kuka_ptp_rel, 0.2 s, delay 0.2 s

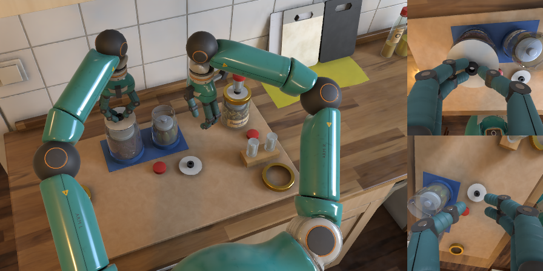R joints 151 61 -84 86 -59 105 41, 500 -121 198, 0 -1 -100, -94 -34 1, 27, tips 0 -22 145, 12 21 147, -12 22 147. L joints 147 39 -87 51 -68 107 -52, 606 74 179, 1 4 -100, -12 -99 -4, 12, tips 0 12 145, 12 -17 147, -12 -17 147. Torso joints 326. Base. Camera -185 160 1021, 59 -25 -77, -37 -93 2

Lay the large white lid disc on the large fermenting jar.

R: GRIP(27.3)
L: PTP_REL {A1 -0.38, A2 0.38, A3 0.03, A4 1.02, A5 -0.04, A6 -0.50, A7 0.49}
L: GRIP(8.3)
